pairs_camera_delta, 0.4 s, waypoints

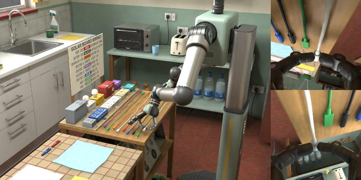R 270 22 2383, 1 59 81, -91 -33 26, 6, tips 0 -14 128, 23 91 138, 0 10 131, -23 90 138. L 51 223 1880, -36 92 -12, 91 32 -26, 6, tips 0 14 128, 23 -90 138, 0 -9 131, -23 -91 138. Base. Camera 947, 1 -93 -37

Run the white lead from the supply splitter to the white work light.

R: position x=-23 y=-9 z=-21 rotation rx=-3.2 ry=-1.2 rz=+7.8 grip=-6 thumb thumb_x=+0 thumb_y=+6 thumb_z=-3 index index_x=+0 index_y=+2 index_z=-2 middle middle_x=+0 middle_y=-9 middle_z=-5 ring ring_x=+0 ring_y=-4 ring_z=+3 | L: position x=-10 y=-16 z=+2 rotation rx=+6.1 ry=-5.8 rz=+3.0 grip=-6 thumb thumb_x=+0 thumb_y=-5 thumb_z=-2 index index_x=+0 index_y=+4 index_z=+3 middle middle_x=+0 middle_y=+9 middle_z=-5 ring ring_x=+0 ring_y=+5 ring_z=+3 | base forward=+0 left=+0 turn_left=+0.0
